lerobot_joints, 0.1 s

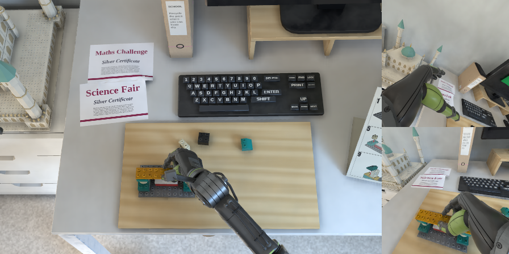R joints 17 29 -38 111 29 -56 61, 458 -44 96, -1 61 -79, 100 -4 -4, 8, tips 16 28 124, 17 58 124, 6 45 63, -10 43 56, -22 41 51. L joints 11 53 19 115 76 -61 67, 497 328 391, 40 -83 -38, -89 -45 6, 96, tips 15 12 123, 21 -106 124, 4 -106 125, -13 -107 122, -28 -104 102. Torso joints 428. Base. Camera 5 -183 1395, 41 5 -91, 2 -100 -5
{"right_j1.pos": 17.3, "right_j2.pos": 29.2, "right_j3.pos": -38.0, "right_j4.pos": 110.6, "right_j5.pos": 28.9, "right_j6.pos": -55.7, "right_j7.pos": 61.3, "right_grip.pos": 9, "right_thumb_x.pos": 16.1, "right_thumb_y.pos": 28.4, "right_thumb_z.pos": 123.9, "right_index_x.pos": 16.9, "right_index_y.pos": 58.2, "right_index_z.pos": 124.4, "right_middle_x.pos": 6.1, "right_middle_y.pos": 44.9, "right_middle_z.pos": 62.9, "right_ring_x.pos": -10.0, "right_ring_y.pos": 42.5, "right_ring_z.pos": 56.4, "right_little_x.pos": -21.7, "right_little_y.pos": 41.4, "right_little_z.pos": 51.1, "left_j1.pos": 10.9, "left_j2.pos": 53.1, "left_j3.pos": 19.0, "left_j4.pos": 114.9, "left_j5.pos": 76.3, "left_j6.pos": -61.1, "left_j7.pos": 67.5, "left_grip.pos": 100, "left_thumb_x.pos": 15.0, "left_thumb_y.pos": 12.0, "left_thumb_z.pos": 123.1, "left_index_x.pos": 21.1, "left_index_y.pos": -105.6, "left_index_z.pos": 124.2, "left_middle_x.pos": 4.0, "left_middle_y.pos": -106.2, "left_middle_z.pos": 125.3, "left_ring_x.pos": -12.6, "left_ring_y.pos": -106.9, "left_ring_z.pos": 121.5, "left_little_x.pos": -28.1, "left_little_y.pos": -104.4, "left_little_z.pos": 102.2, "t1.pos": 428.1, "forward.pos": 0.0, "left.pos": 0.0, "turn_left.pos": 0.0}

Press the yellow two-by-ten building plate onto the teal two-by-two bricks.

{"right_j1.pos": 16.5, "right_j2.pos": 29.0, "right_j3.pos": -38.3, "right_j4.pos": 109.2, "right_j5.pos": 28.5, "right_j6.pos": -54.2, "right_j7.pos": 60.7, "right_grip.pos": 0, "right_thumb_x.pos": 16.5, "right_thumb_y.pos": 39.7, "right_thumb_z.pos": 120.7, "right_index_x.pos": 18.2, "right_index_y.pos": 47.8, "right_index_z.pos": 120.5, "right_middle_x.pos": 6.1, "right_middle_y.pos": 44.9, "right_middle_z.pos": 62.6, "right_ring_x.pos": -9.9, "right_ring_y.pos": 43.5, "right_ring_z.pos": 55.4, "right_little_x.pos": -21.7, "right_little_y.pos": 41.3, "right_little_z.pos": 51.7, "left_j1.pos": 11.1, "left_j2.pos": 53.1, "left_j3.pos": 18.9, "left_j4.pos": 114.8, "left_j5.pos": 76.3, "left_j6.pos": -61.1, "left_j7.pos": 67.4, "left_grip.pos": 100, "left_thumb_x.pos": 15.0, "left_thumb_y.pos": 12.0, "left_thumb_z.pos": 123.1, "left_index_x.pos": 21.1, "left_index_y.pos": -105.6, "left_index_z.pos": 124.2, "left_middle_x.pos": 4.0, "left_middle_y.pos": -106.2, "left_middle_z.pos": 125.3, "left_ring_x.pos": -12.6, "left_ring_y.pos": -106.9, "left_ring_z.pos": 121.5, "left_little_x.pos": -28.2, "left_little_y.pos": -104.4, "left_little_z.pos": 102.2, "t1.pos": 427.9, "forward.pos": 0.1, "left.pos": 0.0, "turn_left.pos": 0.0}
